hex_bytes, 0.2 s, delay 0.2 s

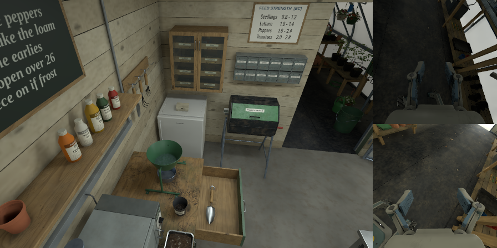R 2276 1424 6766, 27 55 -79, -84 -26 -47, 96. L 2618 1427 6734, -49 53 -69, -85 -45 26, 48. Base. Camera 2193, -1 60 80, 100 1 0

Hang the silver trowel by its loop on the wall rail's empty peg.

800800800800800800000800800800800800800806AA982C800
